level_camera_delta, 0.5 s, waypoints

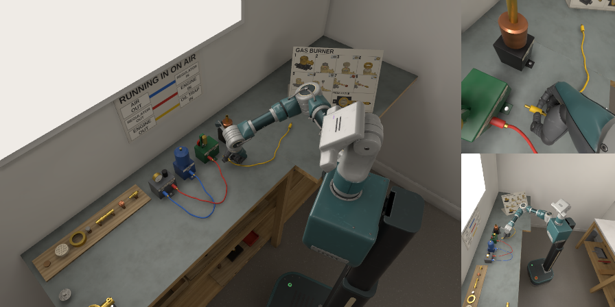R -45 1202 957, -46 88 -13, 66 44 62, 1, tips 18 34 106, 18 56 108, 7 46 62, -10 43 56, -22 42 51. Base. Camera 1227, -2 77 64, 100 3 0

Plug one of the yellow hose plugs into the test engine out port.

R472500527496510496499t502511495i502489493m500500500r500500500l501500500 B500500500
